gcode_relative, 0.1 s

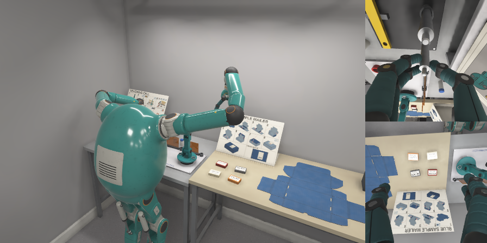R 306 -426 449, 0 1 -100, 0 100 1, 126, tips 0 -75 146, 12 74 147, -12 74 147. L 493 284 99, 0 -34 -94, 100 0 0, 12, tips 0 15 146, 12 -15 147, -12 -14 147. Base. Camera -992 -867 985, 80 45 -40, 49 -87 1

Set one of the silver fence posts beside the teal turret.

T2 G91 G1 X-0.2 Y0.1 Z11.8 A0.0 B0.0 C0.0 S0.0
T2 M100 (thumb) 0.0 -5.0 -1.9
T2 M100 (index) 0.0 2.7 -0.6
T2 M100 (middle) 0.0 3.8 -1.1
